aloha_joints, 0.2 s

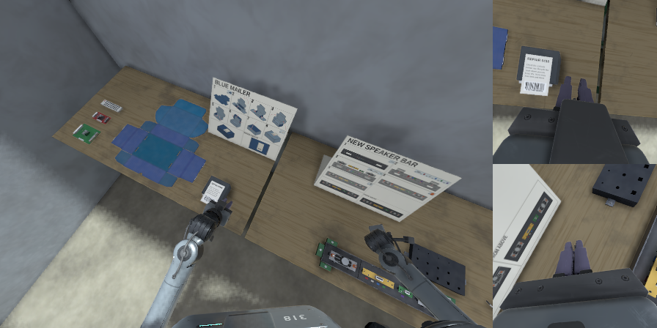R joints -44 49 -4 97 9 -61 -67, 180 -613 86, 7 -63 -77, -99 -11 -1, 8. L joints -25 10 -23 118 -7 -57 -1, 352 69 174, 49 -31 -82, -54 -84 0, 16. Torso joints 638. Base. Head -4 68. Camera 217 -4 946, 38 -3 -93, -7 -100 0
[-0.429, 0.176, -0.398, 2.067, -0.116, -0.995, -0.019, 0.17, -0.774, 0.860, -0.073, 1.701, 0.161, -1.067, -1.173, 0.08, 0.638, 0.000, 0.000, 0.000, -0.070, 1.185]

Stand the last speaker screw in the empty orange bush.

[-0.428, 0.176, -0.398, 2.067, -0.115, -0.995, -0.019, 0.17, -0.714, 0.596, 0.289, 1.656, -0.185, -1.179, -1.096, 0.00, 0.638, 0.000, 0.000, 0.000, -0.069, 1.185]
